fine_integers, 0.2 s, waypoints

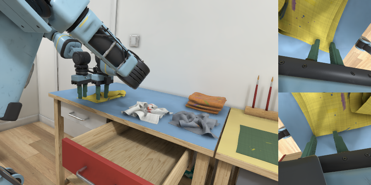R 454 -78 811, 0 1 -100, 100 -9 0, 43. L 433 47 794, 4 0 -100, -99 -10 -4, 26. Base. Camera -199 -667 1058, 85 47 -23, 50 -86 9
45375,-7835,81149,-23148,-21176,-55,4264,43311,4683,79438,-23113,20825,-470,2593,0,0,0

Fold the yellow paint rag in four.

45402,-7835,81136,-23154,-21171,-53,4264,43145,4712,79337,-23097,20808,-600,1893,5,-11,0
